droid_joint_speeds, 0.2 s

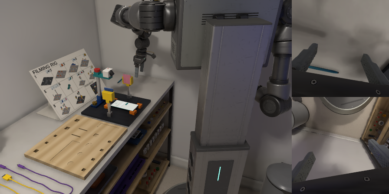R joints -15 5 -29 126 -13 -110 41, 261 -120 44, 4 0 -100, 0 100 0, 110. L joints 83 26 -117 68 -63 -3 -156, 601 321 91, 5 13 -99, -93 36 0, 90. Torso joints 879. Base. Camera -873 317 703, 88 -2 -48, -4 -100 -2

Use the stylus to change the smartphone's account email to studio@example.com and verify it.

[-0.03, 0.03, -0.02, 0.04, -0.02, 0.01, 0.04, 0.00, 0.02, 0.05, 0.02, 0.13, -0.01, -0.06, 0.06, 0.18, 0.000, 0.211, 0.003, 0.15]
